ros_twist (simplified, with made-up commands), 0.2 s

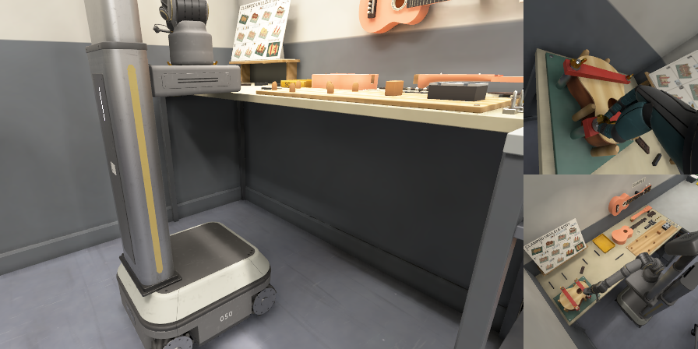R 265 506 925, 2 0 -100, 79 62 2, 3, tips 13 29 104, 14 51 105, 5 38 53. Base. Camera -402 -930 877, 58 74 -32, 78 -62 -1

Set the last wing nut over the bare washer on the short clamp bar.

twist: {linear: {x: 0.000, y: 0.000, z: 0.000}, angular: {x: 0.00, y: 0.00, z: 0.00}}
gripper: {position: 0.000}
thumb: {thumb_x: 0.000, thumb_y: 0.000, thumb_z: 0.000}
index: {index_x: 0.000, index_y: 0.000, index_z: 0.000}
middle: {middle_x: 0.000, middle_y: 0.000, middle_z: 0.000}
cmd_vel: {linear: {x: 0.000, y: 0.000}, angular: {z: 0.00}}
